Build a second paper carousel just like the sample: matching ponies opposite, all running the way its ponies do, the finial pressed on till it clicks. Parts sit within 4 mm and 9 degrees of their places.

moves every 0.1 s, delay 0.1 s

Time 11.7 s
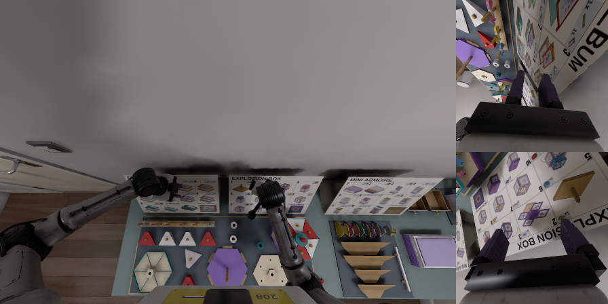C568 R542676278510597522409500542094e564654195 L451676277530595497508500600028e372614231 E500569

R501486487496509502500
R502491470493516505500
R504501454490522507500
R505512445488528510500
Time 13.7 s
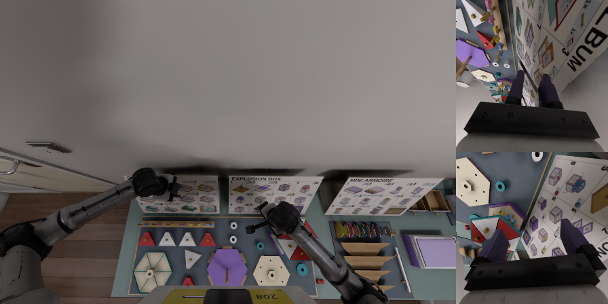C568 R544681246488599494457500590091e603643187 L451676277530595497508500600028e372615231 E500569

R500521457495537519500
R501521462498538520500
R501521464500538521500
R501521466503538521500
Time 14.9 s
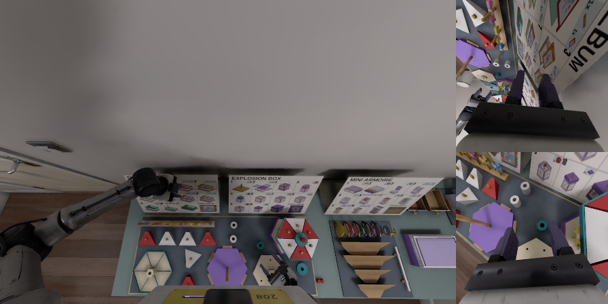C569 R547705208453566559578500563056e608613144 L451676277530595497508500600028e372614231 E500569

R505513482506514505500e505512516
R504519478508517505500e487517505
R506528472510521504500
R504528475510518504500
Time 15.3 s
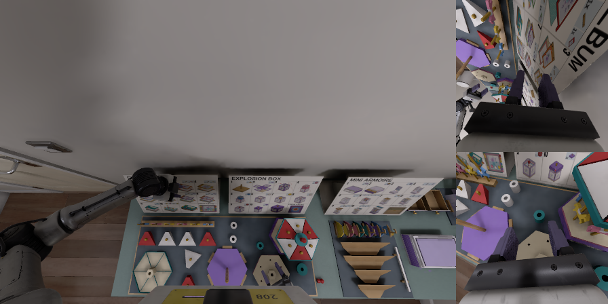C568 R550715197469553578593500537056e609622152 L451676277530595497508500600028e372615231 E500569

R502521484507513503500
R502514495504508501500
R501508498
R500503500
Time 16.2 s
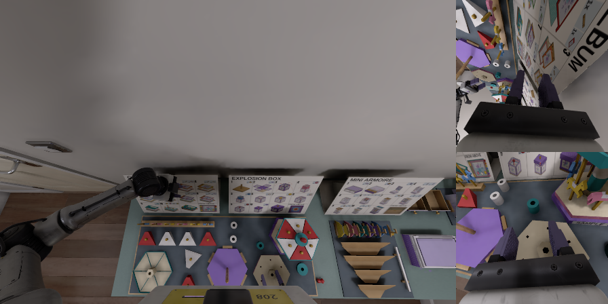C568 R551722192478547585597500525056e600628153 L451676277530595497508500600028e372614231 E500569

R511515495500486500500
R513520496500482500500
R509522496500483500500
R504518498500489500500
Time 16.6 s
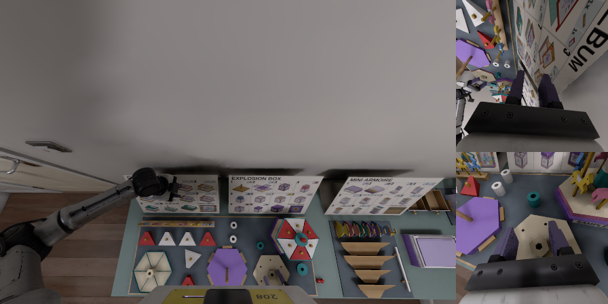C568 R554727191464547581591500541056e603631159 L451676277530595497508500600028e372614231 E500569

R501512500
R500507499
R500504499
R500502500
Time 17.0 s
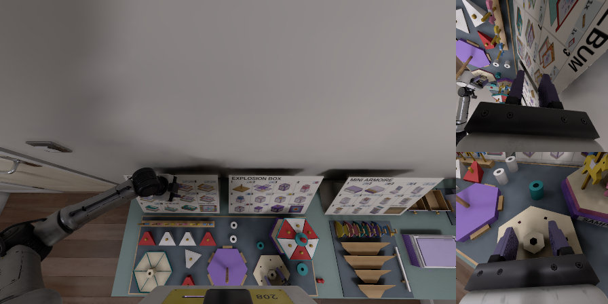C568 R555733190456546577587500550056e602634164 L450676277530595497508500600028e372614231 E500569

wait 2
R500500500500500500460
R500500500500500500460
R500500500500500500460
hold
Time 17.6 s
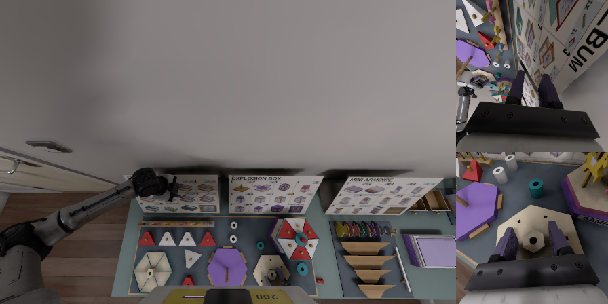C568 R555733190456547577587500550056e602635164 L451676277530595497508500600028e372614231 E500569

R500500500500500500460
R500500500500500500460
hold
hold
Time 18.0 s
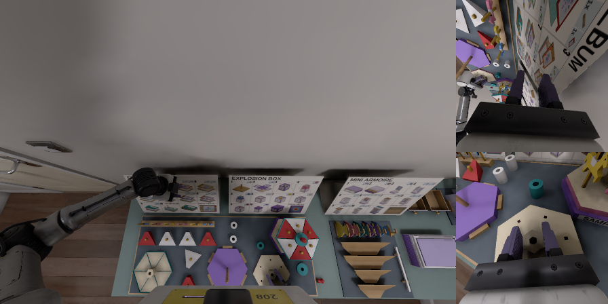C568 R555733190456547577587500550036e602635164 L451676277530595497508500600028e372614231 E500569

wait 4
R500498500
R500494500
R500489500
R500483500
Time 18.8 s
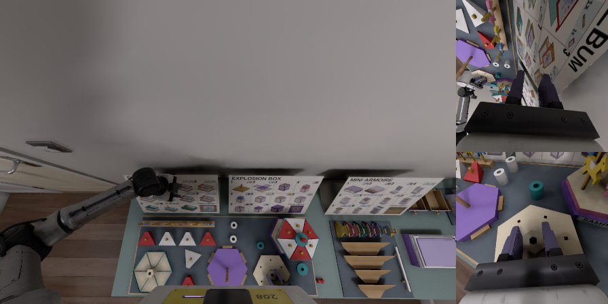C568 R555731190456547577587500550036e604633163 L451676277530595497508500600028e372614231 E500569

R499471500
R497460500500500500500
R492449500
R485442502
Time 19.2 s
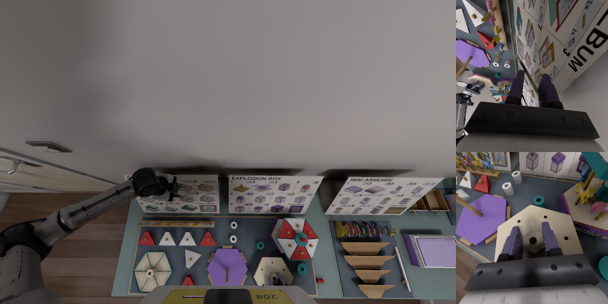C568 R554718190456548576587500550036e611625159 L451676277530595497508500600028e372614231 E500569

R476442503500496500500
R468447503501490500500
R459451504501479501500
R452455503501470501500
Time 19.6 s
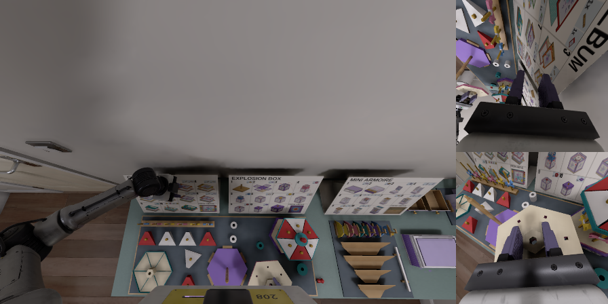C569 R543694191449548571581500559036e619612152 L451676277530595497508500600028e372614231 E500569

R449463502500464501500
R448471500500462501500
R446478501500463501500
R443485502500464501500
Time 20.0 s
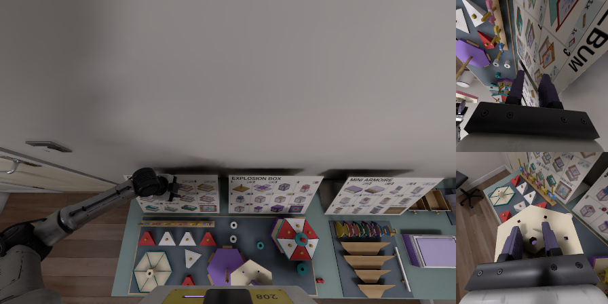C568 R521679192419547536540500591036e623610155 L451676277530595497508500600028e372614231 E500569

R448496502500470500500
R461508502500478500500
R476516501500487500500
R490517501
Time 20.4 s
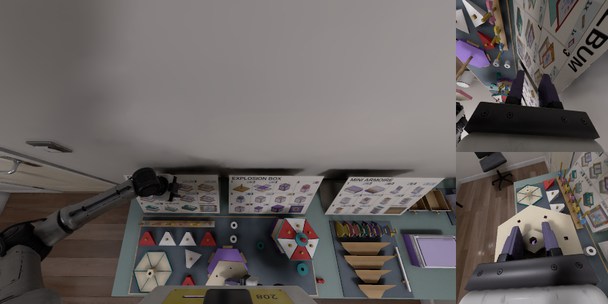C568 R501678192412547502502500600036e609623154 L450676277530595497508500600028e372614231 E500569

R498514500
R501511500
R500510500
R500509500
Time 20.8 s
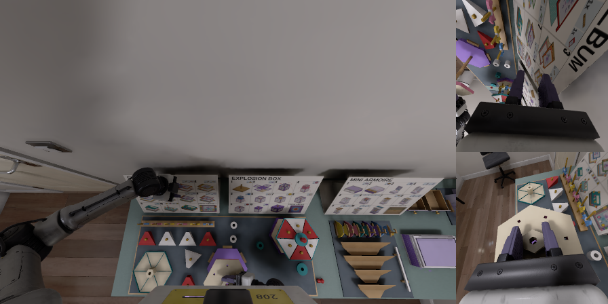C569 R500684193412547500500500600036e607628159 L451676277530595497508500600028e372614231 E500569

R500507500
R500507501
R500505500
R500502500
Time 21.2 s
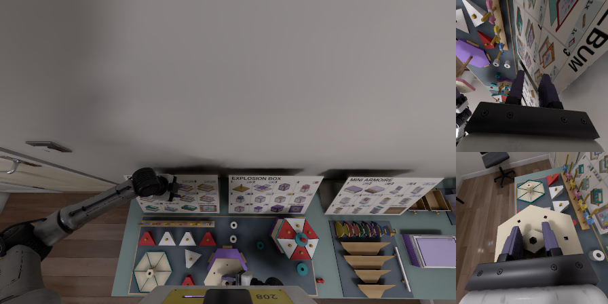C569 R500687193412547500501500600036e607630161 L450676277530595497508500600028e372614231 E500569

hold
hold
R500512500
R500526500
R500536500500499500500
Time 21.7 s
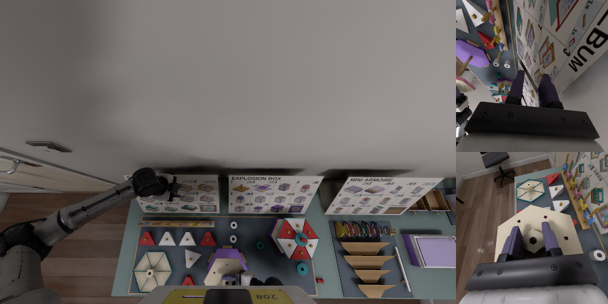C569 R500689192412547500501500600036e607631162 L451676277530595497508500600028e372614231 E500569

R500541500
R500543500
R500543500e485515518
R500544500
